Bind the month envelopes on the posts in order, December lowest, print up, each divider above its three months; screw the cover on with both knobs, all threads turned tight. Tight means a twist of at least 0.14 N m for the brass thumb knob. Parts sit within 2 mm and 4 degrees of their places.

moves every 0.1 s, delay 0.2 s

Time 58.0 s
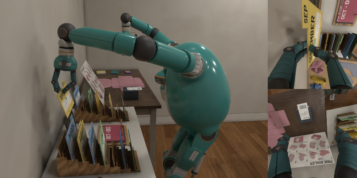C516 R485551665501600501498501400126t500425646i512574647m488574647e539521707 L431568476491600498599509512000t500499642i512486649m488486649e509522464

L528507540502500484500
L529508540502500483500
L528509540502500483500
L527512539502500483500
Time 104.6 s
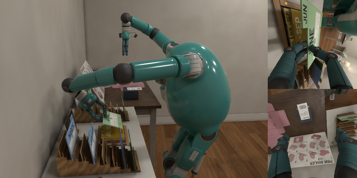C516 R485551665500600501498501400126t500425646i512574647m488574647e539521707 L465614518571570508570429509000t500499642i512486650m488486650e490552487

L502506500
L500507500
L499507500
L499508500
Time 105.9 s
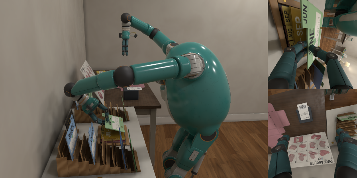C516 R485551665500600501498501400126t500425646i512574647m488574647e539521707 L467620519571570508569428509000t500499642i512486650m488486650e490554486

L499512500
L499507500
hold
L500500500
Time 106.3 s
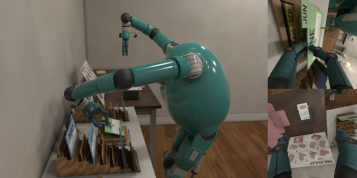C516 R485551665500600501498501400126t500425646i512574647m488574647e539521707 L467625519571570508569428509000t500499642i512486650m488486650e490558488

hold
Lt500504499i500490500m500492500
Lt500507499i500488500m500489500
Lt500510499m500490499
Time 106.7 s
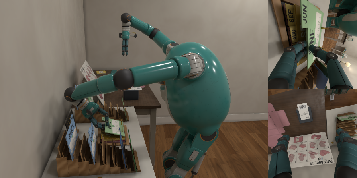C516 R485551665500600501498501400126t500425646i512574647m488574647e539521707 L467625519571570508569428509000t500499642i512486650m488486650e490558488

L500500500t500505500i500486500m500488500
Lt500499501i500492501m500489501
Lt500496501i500496501m500494501
Li500501500
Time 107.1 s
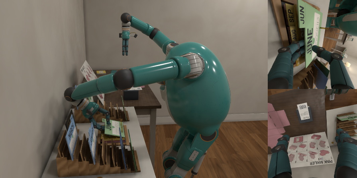C516 R485551665500600501498501400126t500425646i512574647m488574647e539521707 L467625519571570508569428509017t500507641i512471650m488473650e490558488

Lt500497500i500502500
hold
Lt500499500
hold
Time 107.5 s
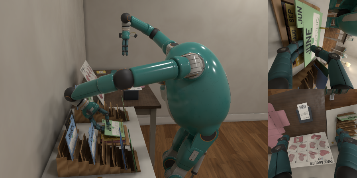C516 R485551665500600501498501400126t500425646i512574647m488574647e539521707 L467625519571570508569428509016t500503642i512470650m488469650e490558488

hold
L491495500500500502500
L484490503500500505500
L490485513499501510500e500479496
L502481523498501515500i500499499m500500499
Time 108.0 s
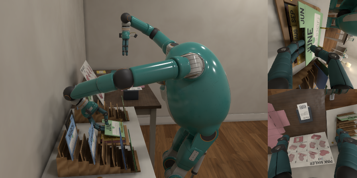C516 R485551665500600501498501400126t500425646i512574647m488574647e539521707 L464624519570571508571430509015t500502642i512470650m488469650e490558489

L510478528498500518500i500498498m500499498
L513478531499499518500i500497497m500499497
L514480531499499517500
L514481532499500517500i500498498m500499498
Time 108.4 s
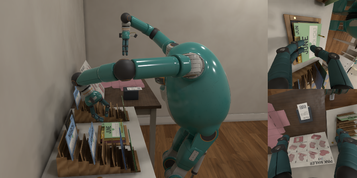C516 R485551665500600501498501400126t500425646i512574647m488574647e539521707 L465616529552585505585448510015t500502642i512470649m488469649e491547483

L514483532498500518500m500499499
L515485533498500518500
L515488534499500517500e499479510
L515491534499500517500
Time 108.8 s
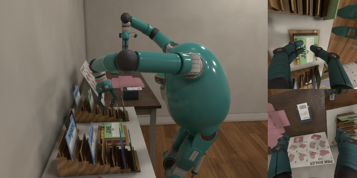C516 R485551665501600501498501400126t500425646i512574647m488574647e539521707 L470609543527596503596473511017t500502642i512468647m488468647e494537480

L516494534498500517500
L516497536498500517500
L515499536499500518500
L515501536499499517500
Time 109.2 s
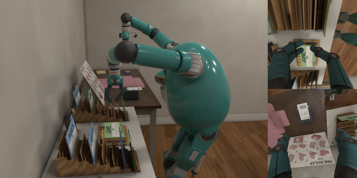C516 R485551665501600501498501400126t500425646i512574647m488574647e539521707 L476605558501600500599499511017t500502642i512467647m488468647e492528486

L516502536499499515500
L515503536499500513500
L512504531499500508500
L509504523e498499530
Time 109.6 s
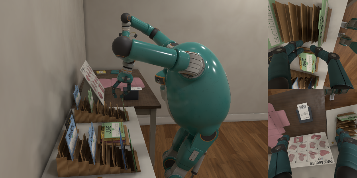C516 R485551665500600501498501400126t500425646i512574647m488574647e539521707 L482605574476597497596524511017t500502642i512467647m488468647e488525503

L504503512
L501501503
hold
hold
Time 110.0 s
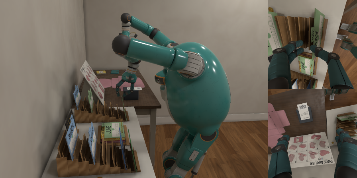C516 R485551665500600501498501400126t500425646i512574647m488574647e539521707 L484607583471596496595529511017t500502642i512467647m488468647e486524516

hold
L501507500
L502514501
L503519501
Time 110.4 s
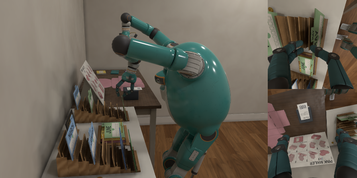C516 R485551665500600501498501400126t500425646i512574647m488574647e539521707 L484607583471596497595529511017t500502642i512467647m488468647e486524516

L503520501500499501500
L504519500
L503515500
L502509500
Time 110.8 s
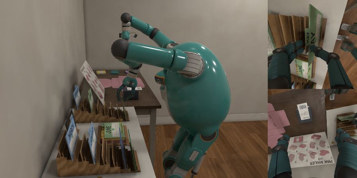C516 R485551665500600501498501400126t500425646i512574647m488574647e539521707 L486615583471596496595529511017t500502642i512467647m488468647e485529518

hold
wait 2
Lt500495497i500512501m500511501
Li500509502m500509502
Li500510502m500510502
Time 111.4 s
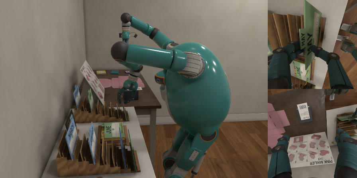C516 R485551665500600501498501400126t500425646i512574647m488574647e539521707 L486619583471596496595529511017t500502642i512467647m488468647e485532519

Li500512500m500512500
Li500513499m500513499
Li500513498m500513498
Lt500499499i500514497m500515497
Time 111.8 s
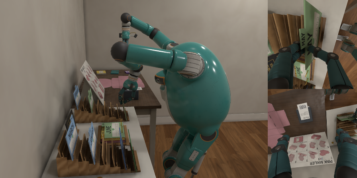C516 R485551665500600501498501400126t500425646i512574647m488574647e539521707 L486618583471596496595529511001t500497639i512479649m488479649e485532519

Li500515496m500516496
L500501500t500497499
Lt500495499
Lt500492498m500512495
